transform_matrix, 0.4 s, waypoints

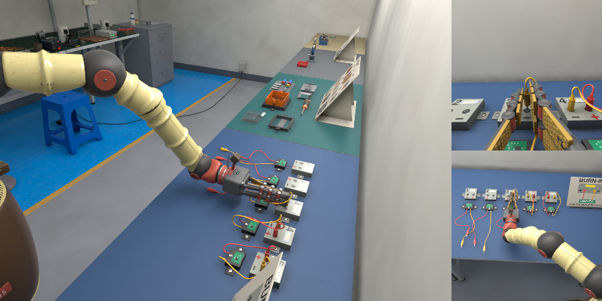R 736 537 64, 99 2 -10, 2 -100 2, 11. Base. Camera 843 -212 639, -32 80 -50, 92 39 5
matrix: 0.098 0.023 0.995 0.736 0.027 -0.999 0.021 0.537 0.995 0.025 -0.099 0.064; gripper: 0.011
base: 0.000 0.000 0.000

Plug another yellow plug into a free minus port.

matrix: 0.099 0.023 0.995 0.736 0.018 -1.000 0.022 0.536 0.995 0.016 -0.099 0.058; gripper: 0.000
